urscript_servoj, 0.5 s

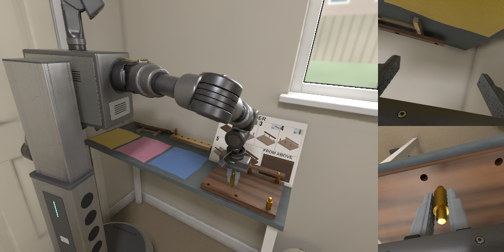R joints 86 124 -113 116 -58 -9 89, 122 -637 84, 12 -1 -99, 19 98 1, 18. L joints -22 0 -10 139 1 -57 -1, 424 187 115, 85 -15 -50, 14 99 -6, 110. Torso joints 782. Base. Camera -560 -684 576, 88 31 -37, 35 -94 3
servoj([1.5017, 2.1644, -1.9710, 2.0201, -1.0150, -0.1490, 1.5541]) # right
rq_move(213) # right
servoj([-0.3767, -0.0010, -0.1669, 2.4195, 0.0217, -0.9968, -0.0190]) # left
rq_move(0) # left
set_torso([0.782])
set_base([0.000, 0.000, 0.0000])

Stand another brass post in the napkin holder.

servoj([1.5128, 2.1720, -2.0337, 1.9206, -0.9552, -0.1222, 1.4580]) # right
rq_move(254) # right
set_base([0.000, 0.000, 0.0002])
